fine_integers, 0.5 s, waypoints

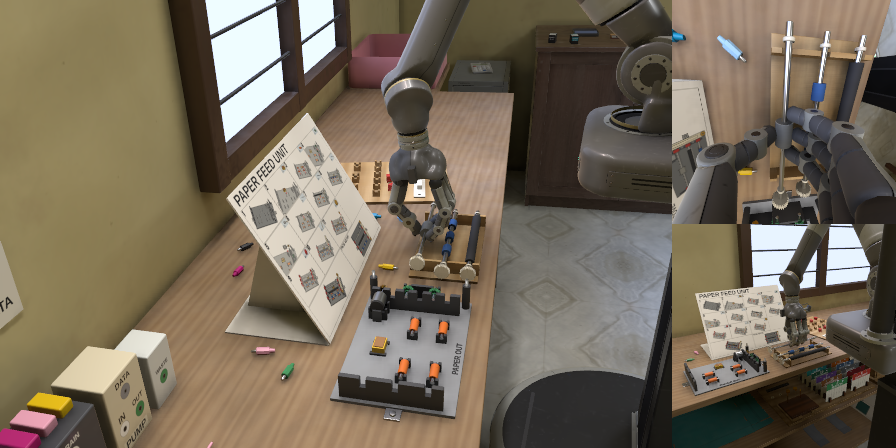R 446 118 54, -14 -1 -99, -98 -12 14, 18, tips 0 -21 175, 30 12 178, 0 20 178, -30 12 178. Base. Camera 146 1275 686, 35 -81 -46, -93 -37 -6
44571,11758,5432,22686,-20191,-1466,1758,0,-2117,17522,3034,1165,17784,0,1970,17792,-3034,1189,17784,0,0,0

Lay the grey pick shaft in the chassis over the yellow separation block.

44619,11684,7271,22681,-20200,-1476,283,0,106,16534,3034,-98,17285,0,698,17297,-3034,12,17320,-10,0,3
